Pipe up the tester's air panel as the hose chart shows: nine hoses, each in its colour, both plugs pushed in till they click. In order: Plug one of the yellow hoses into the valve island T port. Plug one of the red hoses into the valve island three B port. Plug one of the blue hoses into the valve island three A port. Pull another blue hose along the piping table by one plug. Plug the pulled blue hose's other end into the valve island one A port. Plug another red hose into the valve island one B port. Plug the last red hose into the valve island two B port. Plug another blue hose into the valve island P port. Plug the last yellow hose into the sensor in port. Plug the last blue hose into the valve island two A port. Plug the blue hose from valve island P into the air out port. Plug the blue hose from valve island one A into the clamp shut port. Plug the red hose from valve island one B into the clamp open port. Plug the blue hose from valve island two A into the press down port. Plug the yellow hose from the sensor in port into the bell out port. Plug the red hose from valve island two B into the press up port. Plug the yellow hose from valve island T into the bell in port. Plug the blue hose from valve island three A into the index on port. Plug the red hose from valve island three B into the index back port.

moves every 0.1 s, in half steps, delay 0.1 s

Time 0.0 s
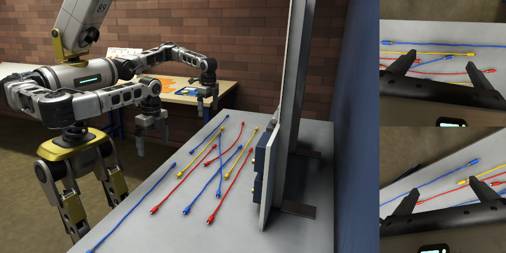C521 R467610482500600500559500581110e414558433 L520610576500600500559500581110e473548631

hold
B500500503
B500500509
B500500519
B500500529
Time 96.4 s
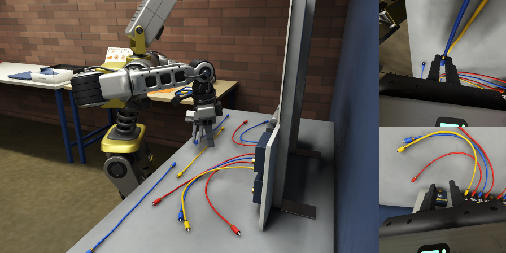C521 R514591451514599500501500600028e437544432 L507626532489586451598500478012e519578631

L547466504500462500500
L549472505500464500500
L550478506500464500500
L551482505500462500500
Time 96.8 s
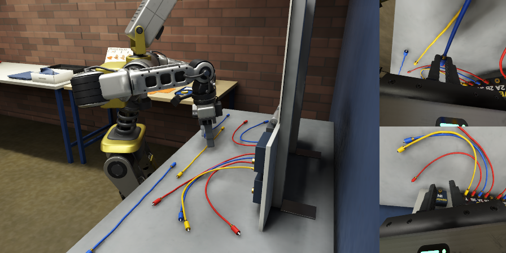C521 R514591451514599500501500600028e437544432 L517620533502586450600500505012e520575633

L553486506501462498500e504482501
L554488507501464498500e503488500
L557492507500464500500e501494498
L557496507500464500500e501500498
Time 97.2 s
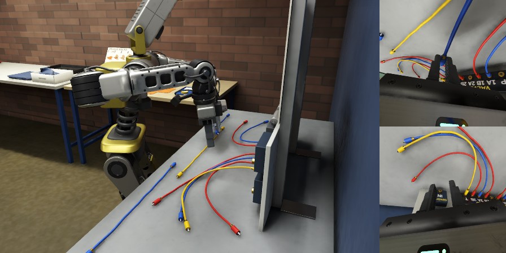C521 R514591451514599500501500600028e437543432 L529617535516587453595500532012e520573633

L559498509498464499500e502496494
L557498510500462500500
L557498510500462500500
L557498510501464498500
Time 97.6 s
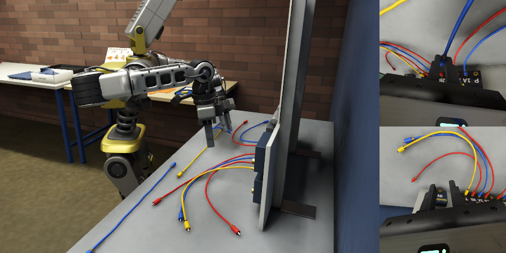C521 R514591451514599500501500600028e437544432 L542617537528587459582500557012e521573632

L557500510501464498500
L557498510500464500500
L557498510500462500500
L559500509500462500500
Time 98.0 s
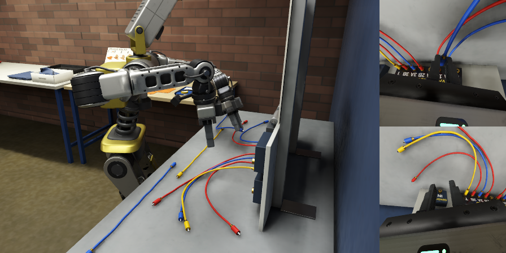C521 R514591451514599500501500600028e437544432 L554617539538587468564500577012e522573628

L561506505500464500500
L565514504500468500500
L564528497500476497500
L555538489500486497500
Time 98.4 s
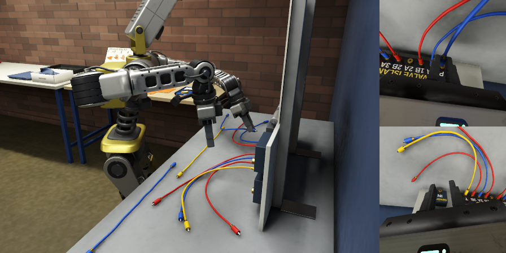C521 R514591451514599500501500600028e437544432 L568620539545587478544500590012e522574621

L542538486500494500500e499508467
L532530488500498500500
R500500500 L518518492
hold
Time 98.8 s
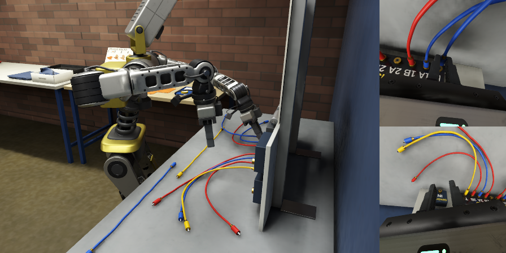C521 R514592451514599500501500600028e437543432 L575626537546587480541500591012e522576615

hold
hold
hold
L510500498500500503500
L521500494502500504500
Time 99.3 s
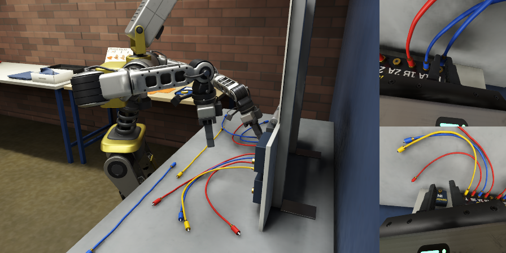C521 R514591451514599500501500600028e438543432 L575627537546586479541500591012e522576615

L523500491502502504500
L521500491502502504500
L518500494
L515500495
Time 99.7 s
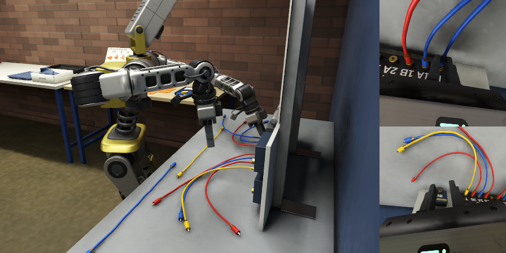C521 R514591451514599500501500600028e438543432 L580627535542588480542500591012e522575609

L514500493
L515500492
L517500493500500497500
L521500491498500496500
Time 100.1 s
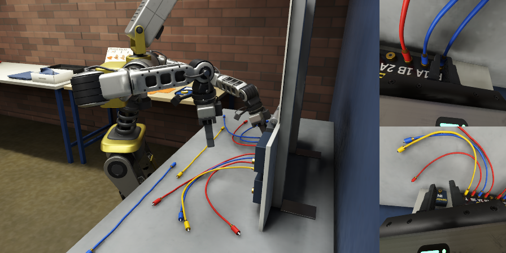C521 R514591451514599500501500600028e438543432 L582627534542589481542500591012e522575606

L525500490497500495500
L529500488
L522498490498500493500
L519498493498500493500
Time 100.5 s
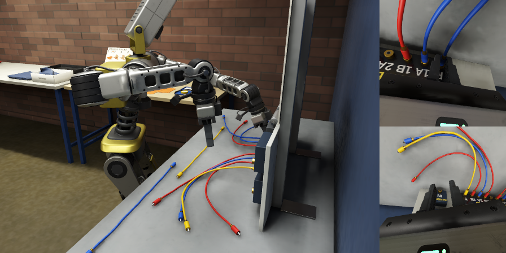C521 R513591452514599500501500600028e437543432 L584627533542588481542500591012e521575604

L511500496498500496500
L503500500498500499500
L499500502
L496500502500500500500
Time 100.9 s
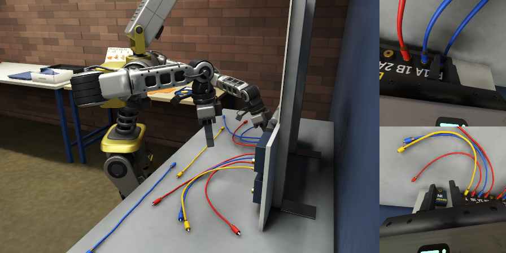C521 R514591451514599500501500600028e438543432 L584627533543588481542500591012e522575605

hold
hold
L496500502499500502516
hold
hold
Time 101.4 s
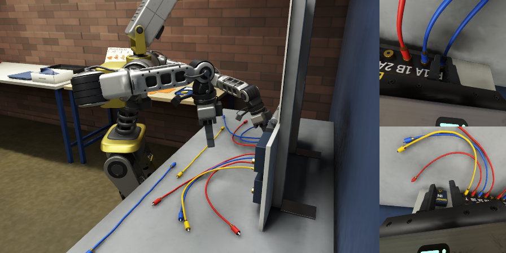C521 R514591451514599500501500600028e438543432 L584627534543588480542500591014e522575606

hold
L499496502
L489476506
L474454512500504500500
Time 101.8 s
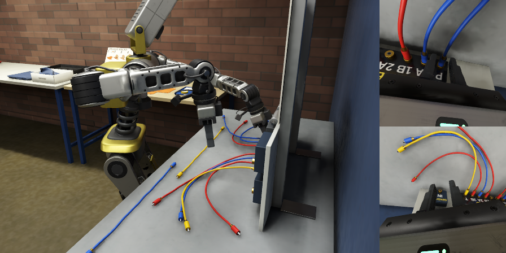C521 R514591451514599500501500600028e438543432 L583626534543588480542500591028e522574608

L450444521501514498500e508476558
L431444528500524500500e505474576
L417450529500532500500e500480579
L412456525498536499500e495484573
